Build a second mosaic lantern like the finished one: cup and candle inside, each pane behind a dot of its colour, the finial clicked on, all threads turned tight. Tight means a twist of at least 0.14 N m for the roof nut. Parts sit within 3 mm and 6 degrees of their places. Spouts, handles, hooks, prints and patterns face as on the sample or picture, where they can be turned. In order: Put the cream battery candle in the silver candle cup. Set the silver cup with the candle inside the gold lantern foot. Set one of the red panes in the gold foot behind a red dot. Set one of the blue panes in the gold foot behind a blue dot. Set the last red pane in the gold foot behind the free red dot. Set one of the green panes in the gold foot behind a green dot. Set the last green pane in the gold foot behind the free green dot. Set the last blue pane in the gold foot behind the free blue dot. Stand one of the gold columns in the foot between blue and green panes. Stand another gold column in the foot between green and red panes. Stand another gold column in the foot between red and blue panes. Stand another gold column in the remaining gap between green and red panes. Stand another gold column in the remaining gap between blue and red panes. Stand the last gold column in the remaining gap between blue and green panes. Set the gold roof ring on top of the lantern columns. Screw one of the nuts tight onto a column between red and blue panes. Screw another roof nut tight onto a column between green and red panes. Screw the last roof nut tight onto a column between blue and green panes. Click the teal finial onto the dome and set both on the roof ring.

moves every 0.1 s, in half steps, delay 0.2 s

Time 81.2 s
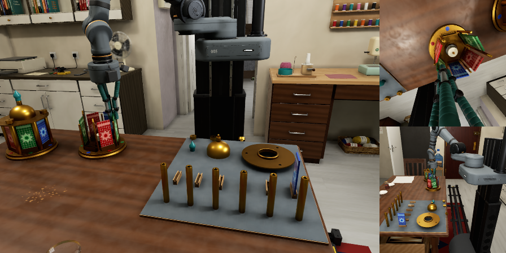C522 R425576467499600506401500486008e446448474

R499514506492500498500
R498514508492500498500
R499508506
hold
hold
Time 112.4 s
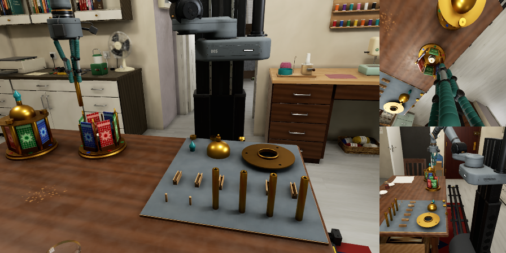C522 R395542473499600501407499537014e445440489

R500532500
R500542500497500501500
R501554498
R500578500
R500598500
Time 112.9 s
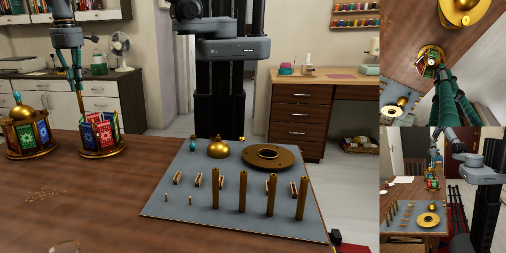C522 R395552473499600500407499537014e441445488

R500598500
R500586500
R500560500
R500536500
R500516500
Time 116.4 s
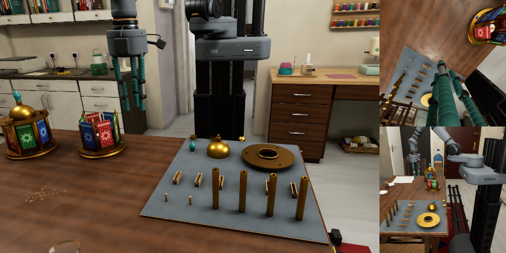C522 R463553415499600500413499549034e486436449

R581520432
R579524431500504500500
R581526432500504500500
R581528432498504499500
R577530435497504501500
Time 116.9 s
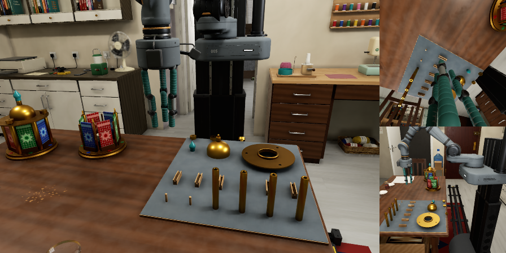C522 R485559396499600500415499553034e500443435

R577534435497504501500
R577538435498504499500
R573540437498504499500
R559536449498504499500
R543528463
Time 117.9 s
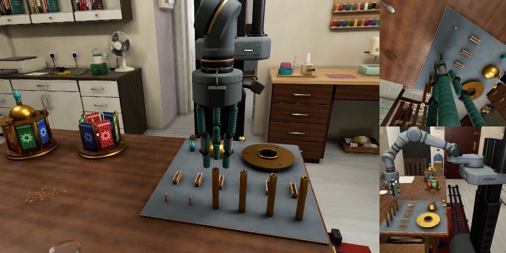C522 R511572374499600499418500558034e518461420

hold
R498498499
hold
R498500499
hold
hold
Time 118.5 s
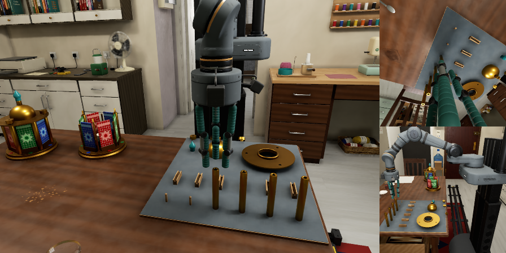C522 R511572374499600499418500558034e518461420

R500520500
R500540500500500500466
R500546500
R498538499
R500522500
hold
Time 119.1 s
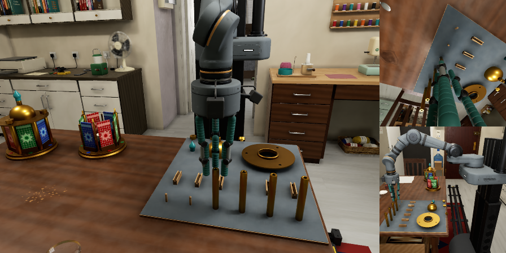C522 R511580374499600500418500558024e517467418

hold
hold
hold
hold
R500476500
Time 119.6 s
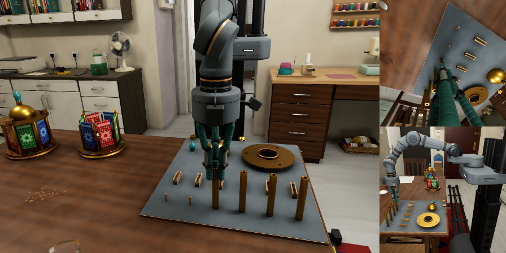C522 R511581374499600499418500558014e517468418

R497448501
R492420505
R484406514500498500500
R467404527
R447416540503496499500
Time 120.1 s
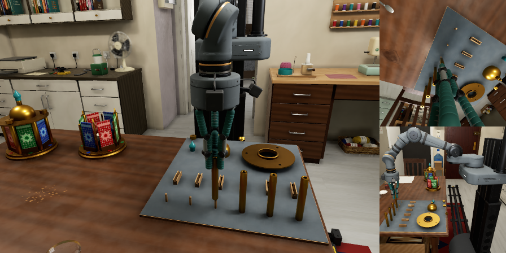C522 R510569374499600498418500558014e517456423

R431432552503496499500
R421444560503494499500
R418456565503494499500
R416464566503494499500
R413472566503494499500
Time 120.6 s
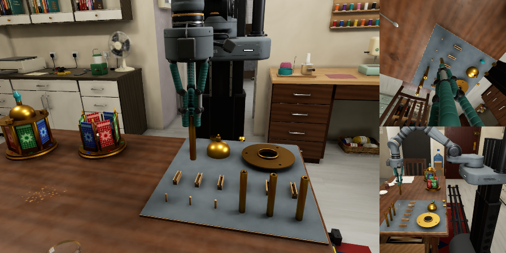C522 R493549387499600499416500554014e506440436

R411476565502494501500
R411482565502496501500
R412484568502494501500
R412488568500494500500
R410490567500494500500
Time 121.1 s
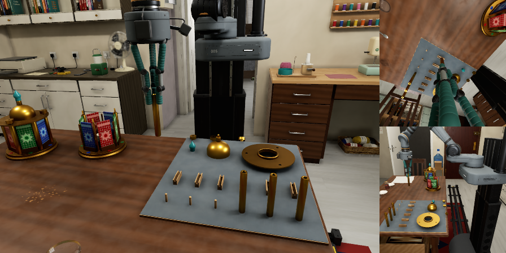C522 R470542405499600499413500550014e492433449

R410492567502494501500
R410496567502494501500
R412498568500494500500
R410498567500494500500
R410500567502494501500
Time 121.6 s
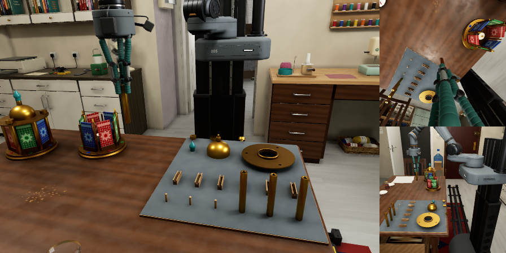C522 R446540424499600500410500544014e478432461

R410504567502496501500
R411504565500496500500
R414504565500494500500
R427506554501494503500
R448506539
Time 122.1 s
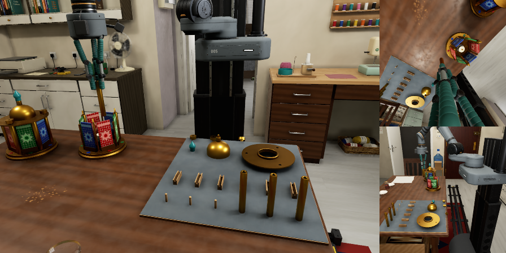C522 R422541443500600500408500539014e462435471

R474502519
hold
R500498500
hold
R498502499
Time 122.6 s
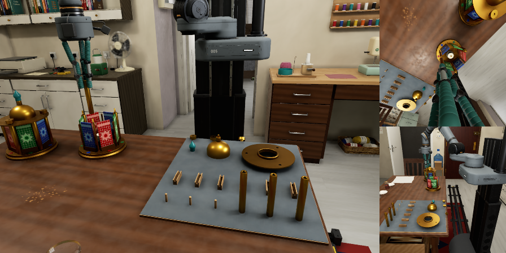C522 R413542450499600500407499537014e458436474

R501512498498498499500
R501524498
R500530500
R500532500
R500540500
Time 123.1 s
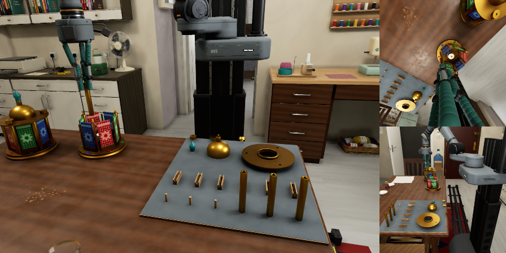C522 R413545450499600500407499537014e456438474

R500554500
R500578500
R500596500
R500598500
R500586500
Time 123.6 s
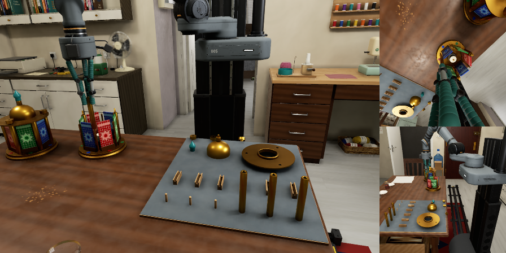C522 R413561450500600500407500537014e450448470

R500560500
R500534500
R500514500
hold
R500500500
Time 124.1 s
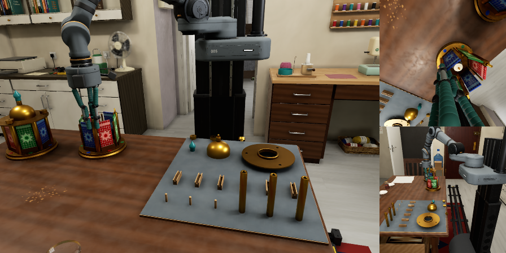C522 R413578450499600500407499537014e445457467

hold
R500500500500500500512
hold
hold
hold
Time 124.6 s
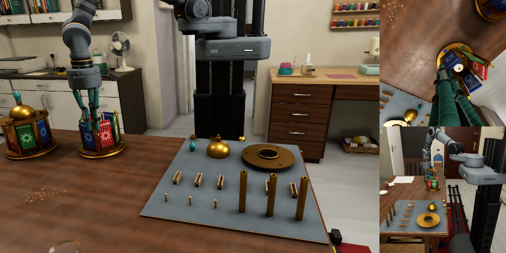C522 R413578450499600500407499537017e445457467

hold
hold
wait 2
R500478500
R501454498
R508434495
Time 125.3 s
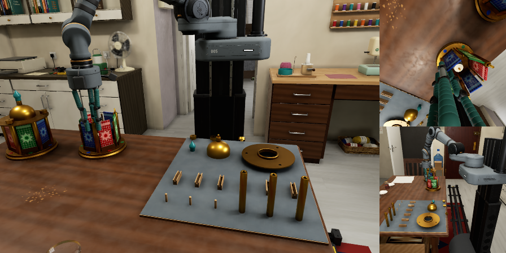C522 R413577450499600500407499537026e446456467

R518426490
R535426477500502500500
R551432466
R568444454
R579456447501502498500
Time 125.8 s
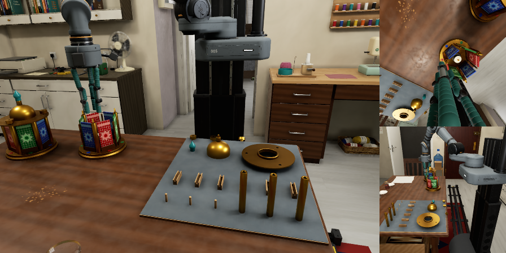C522 R420558445498600499407499538026e456442468

R585470442
R586480440501502498500
R589486439501502498500
R587492441501504498508
R587498441
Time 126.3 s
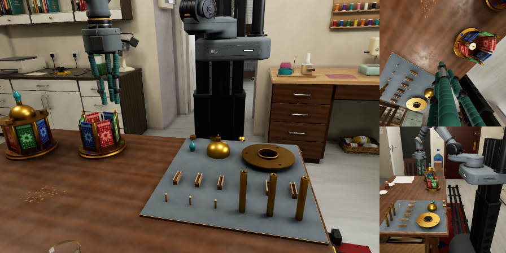C522 R442550429499600499408499539026e474435459

R589502439500502500500
R589506439500502500500
R587508441500502500500
R587510441498502499500
R586514440498502499500
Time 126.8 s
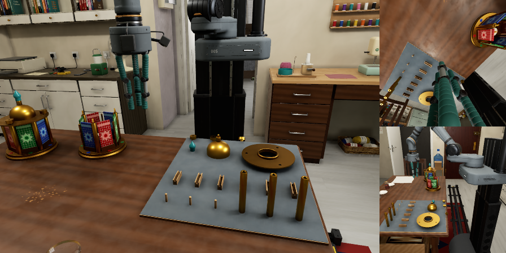C522 R466550413499600500409499542027e489435448

R586516440500504500500
R587520441
R587522441498502499500
R585524442498502499500
R585526442498502499500
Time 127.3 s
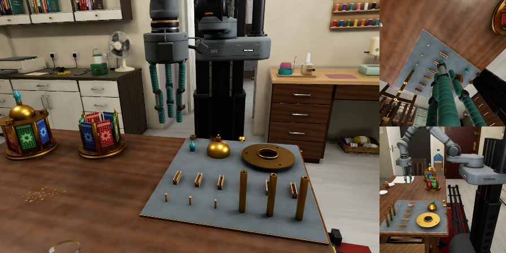C522 R489555396499600500410499544034e504440437

R585528442
R585532442498502499500
R582536442
R579540443498502499500
R577542446498502499500
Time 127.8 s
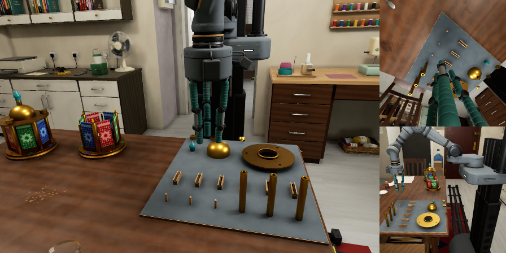C522 R512563380499600500411499546034e519452425

R564538457
R545528469497502501500
R519514484
R506504494498500499500
hold
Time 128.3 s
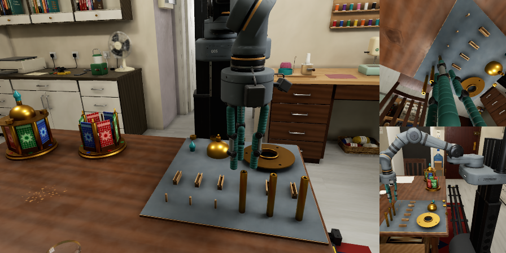C522 R526572370499600500412499547034e528464418

hold
R500520500
R500540500500500500466
R500546500
R498538499
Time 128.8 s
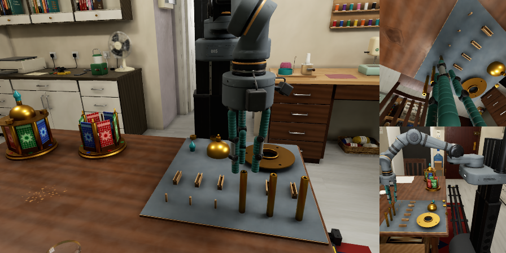C522 R526576370500600500412500547034e528467417

R500520500
R500506500
hold
hold
hold
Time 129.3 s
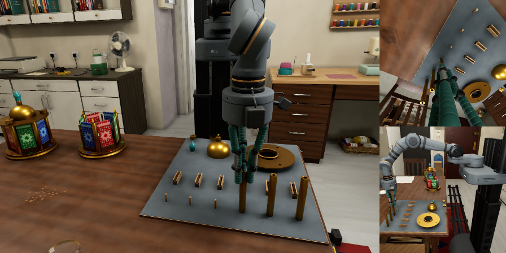C522 R526581370500600499412500547014e528470416

hold
hold
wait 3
R502476501
R501450503
R493430508500502500500
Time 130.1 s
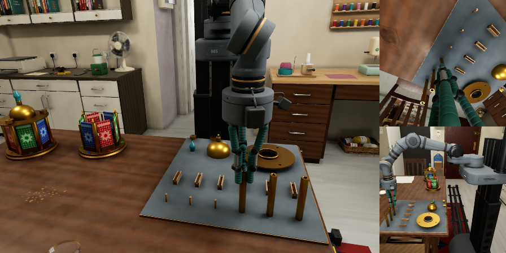C522 R526581370500600499412500547014e528469417

R483424516500504500500
R466420529501508498500
R451424543503512499500
R435434557503518499500
R428444564502520501500
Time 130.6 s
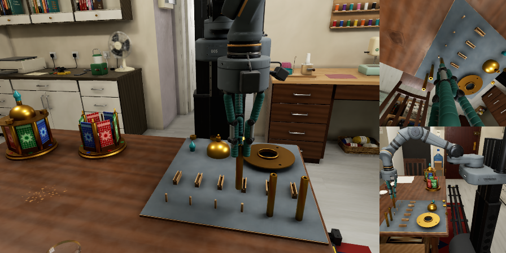C522 R521561374500600498414501551014e524451425

R423454568502520501500
R420460571503522499500
R421468572503522499500
R419472572503522499500
R418478574502522501500
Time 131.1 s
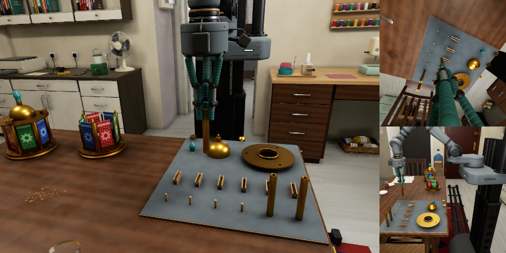C522 R502548392500600498425501566014e512436439

R416480573502522501500
R416482573502522501500
R416484573503522499500
R416488573503522499500
R418490574502522501500
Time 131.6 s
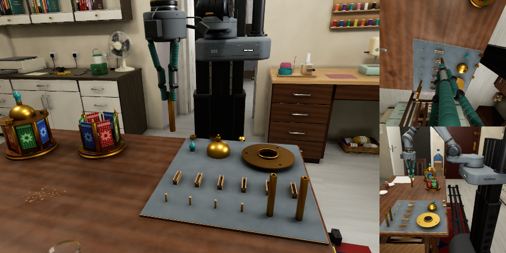C522 R480542412500600499440501580014e500428453

R418492574502522501500
R419492572502522501500
R416494573502522501500
R416496573500522500500
R416500573500522500500
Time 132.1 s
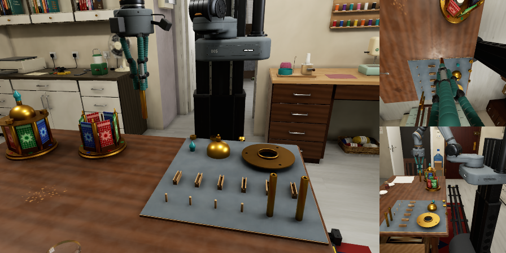C522 R458539432500600500458500591014e488426465

R416502573500522500500
R416504573502522501500
R420506571502522501500
R434508558502518501500
R453508542499512502500
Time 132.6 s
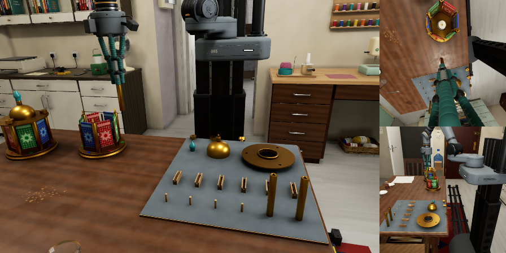C522 R435540453500600500477500597014e473428476

R476506520499506502500
hold
hold
R501500498502500501500
hold
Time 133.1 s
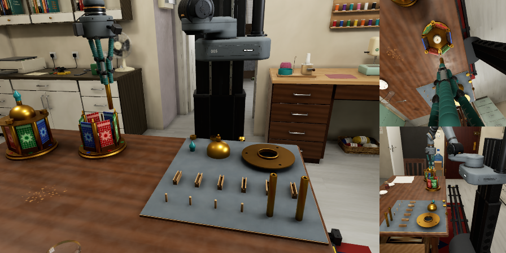C522 R427541460500600499485501599014e468429479

hold
R500522500
R500542500
R500550500
R500544500
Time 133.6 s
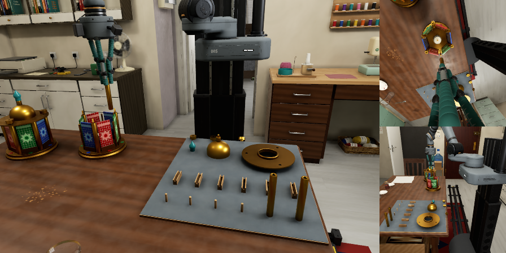C522 R427545460500600500485500599014e466431477

R500536500
R500530500
R500534500
R500544500
R500562500
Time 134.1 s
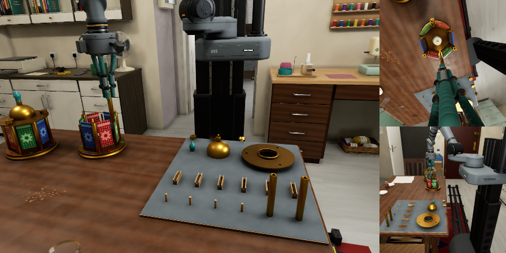C522 R426555460499600500485500599014e461436475

R500576500
R500574500
R500562500
R500542500
R500526500500502500500
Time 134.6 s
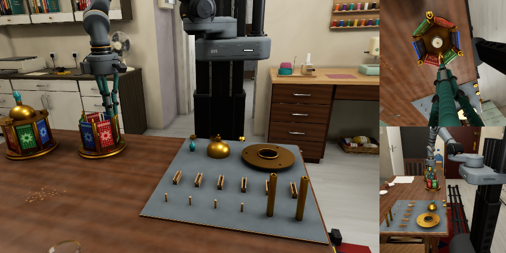C522 R427573460500600500485500599014e452448470

R500512500
hold
hold
R500500500500500500512
hold
